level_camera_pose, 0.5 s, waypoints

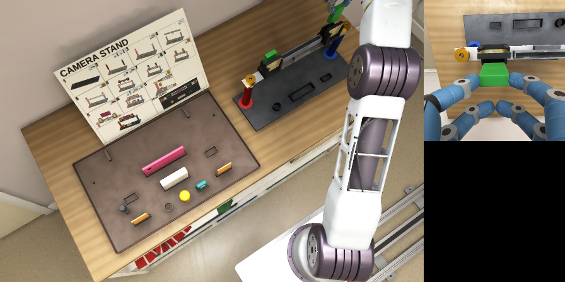R 366 803 728, -1 100 1, -85 0 -53, 31, tips 18 -23 147, 18 24 147, -18 9 143, -18 -8 142. Camera 1097, 0 94 34, 100 0 0
R592701432499600501415500447031t500500500i500500500m500500500r500500500

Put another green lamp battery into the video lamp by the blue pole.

R592704432500600500415500447016t500511497i500484495
